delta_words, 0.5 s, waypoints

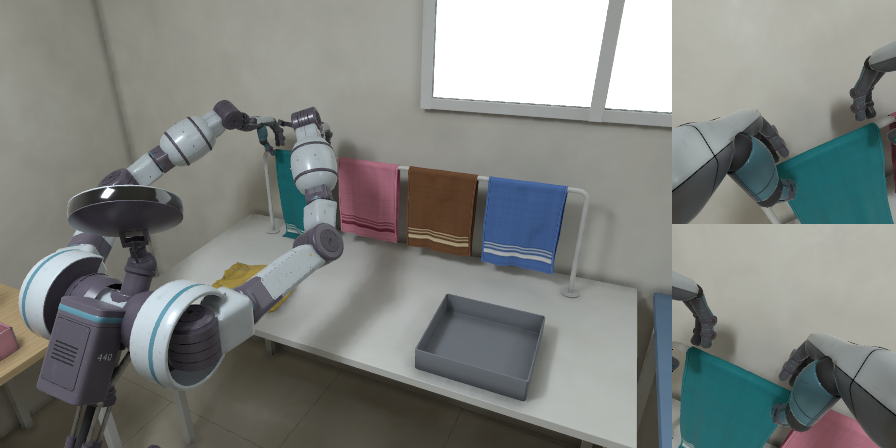R -94 605 1847, -4 92 38, 43 -33 84, 40, tips 21 28 153, 30 88 155, 6 88 154. L -261 609 1933, 34 92 18, -43 33 -84, 40, tips 21 -28 153, 30 -88 155, 6 -88 154. Base. Camera 1816, -2 44 90, 100 4 0

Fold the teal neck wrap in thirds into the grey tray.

R right 17 down 5 away 33 tipnear 12 tipleft 6 close 1t500500500i500500500m500500501 L right 18 down 3 away 34 tipnear 12 tipleft 6 close 1t500499500m500500500
